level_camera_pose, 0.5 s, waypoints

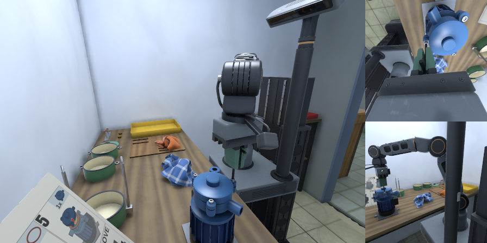R 118 207 343, 0 100 0, -94 0 -35, 5. Base. Camera 445, -1 30 95, 100 2 0
R530552336500600500406500465005 B500500500

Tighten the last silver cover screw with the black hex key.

R530552336500600500427500568002
